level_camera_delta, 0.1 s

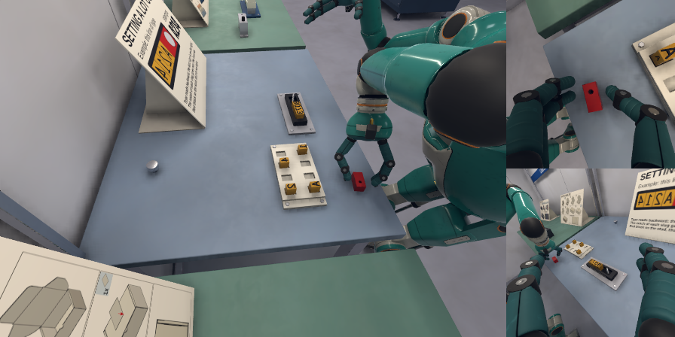R 221 265 779, -55 23 -80, -77 23 60, 126, tips 0 -75 146, 12 74 147, -12 74 147. L 252 455 355, 1 85 -52, -92 21 34, 41, tips 0 30 145, 12 -29 146, -12 -29 146. Base. Camera 495, 0 77 64, 100 0 0

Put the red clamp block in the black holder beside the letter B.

R500500500 L500510500500500500488t500496499i500503499m500503499 B500500500
